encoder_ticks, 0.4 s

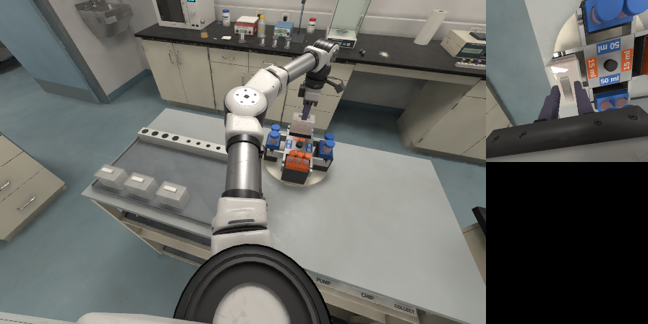R joints -12 100 93 54 81 93 57, 886 -170 165, 0 0 -100, -99 15 0, 26. Torso joints 673. Base. Head 6 50. Camera 246 8 610, 64 7 -77, 11 -99 0
1909,3183,3107,2659,2964,3112,2701,26,673,0,0,2048,2117,2618

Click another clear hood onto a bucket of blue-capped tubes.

1872,3214,3087,2703,2945,3138,2690,36,672,0,0,2048,2117,2618
